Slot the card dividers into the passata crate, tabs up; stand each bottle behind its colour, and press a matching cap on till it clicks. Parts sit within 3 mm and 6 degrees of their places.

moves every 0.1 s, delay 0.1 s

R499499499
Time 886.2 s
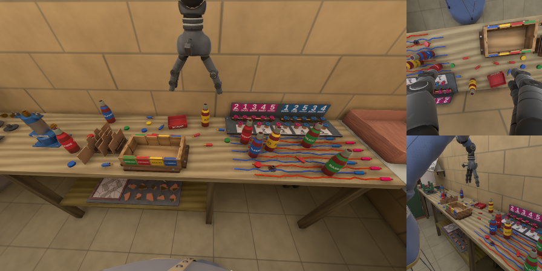C543 R490560385501600499402501521152t500408677i515590678m485590678e580455321 E513543

B500503500
B499509501
B499519501
B499529502
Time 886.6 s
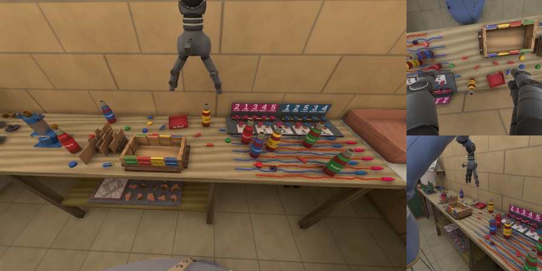C543 R489560385500600499402500521152t500408677i515590678m485590678e580455321 E513543

B498538502
B497545503
B497553503
B496559504
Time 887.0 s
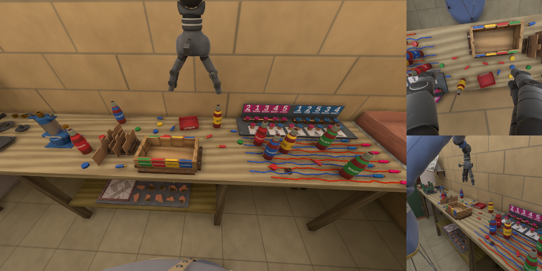C543 R489560385501600499402501521152t500408677i515590678m485590678e582455321 E513543

B496563504
B496567504
B496570504
B496570505
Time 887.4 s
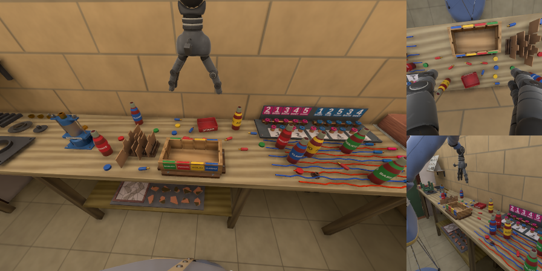C543 R490560385500600499402501521152t500408677i515590678m485590678e584455321 E513543

B496569505
R499499499 B496567505
B496564504
B496559504
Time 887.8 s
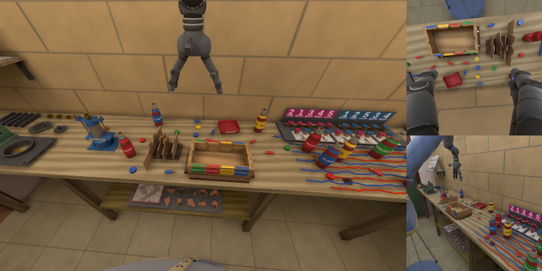C543 R490560385501600499402501521152t500408677i515590678m485590678e584455321 E513543

B497553503
B497546503
B498538502
B498529502
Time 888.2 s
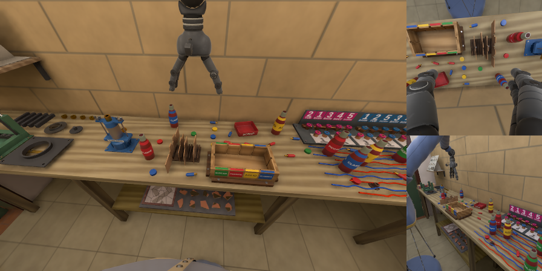C543 R490560385501600499402501521152t500408677i515590678m485590678e581455321 E513543

B499519501
B499509501
hold
hold
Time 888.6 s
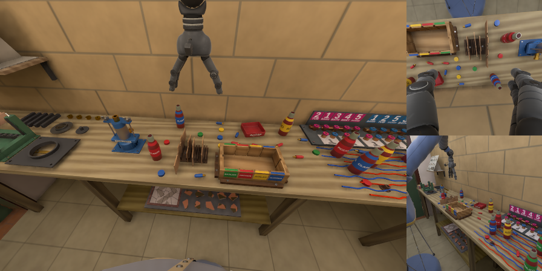C543 R490560385501600499402501521152t500408677i515590678m485590678e581455321 E513543

hold
hold
hold
hold
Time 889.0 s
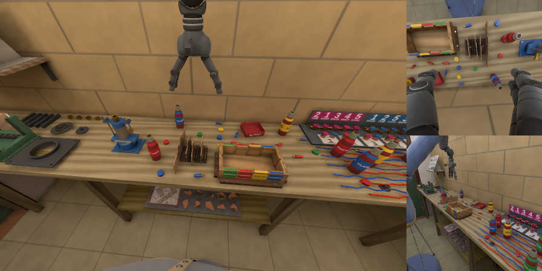C543 R490560385500600499402501521152t500408677i515590678m485590678e580455321 E513543

hold
hold
Re501500504
hold
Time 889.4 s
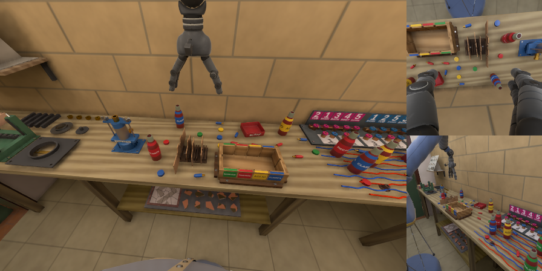C543 R490560385500600499402501521152t500408677i515590678m485590678e580455321 E513543

Re501498505
Re501497505
R499499500e501496506
R499500499e502496507
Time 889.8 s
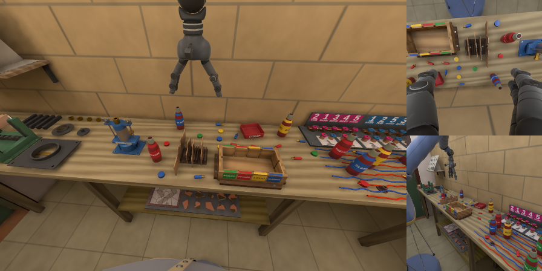C543 R490563385501600499402501521152t500408677i515590678m485590678e581457323 E513543

Re502496507
Re502495507
Re501495508
Re501494508
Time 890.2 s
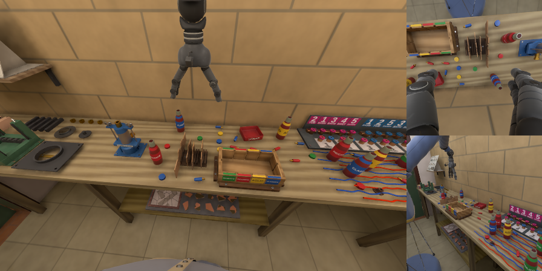C543 R490569385501600499402501521152t500408677i515590678m485590678e582460325 E513543

R498500499e502494509
Re502494509
R499500500e502493510
Re502493510
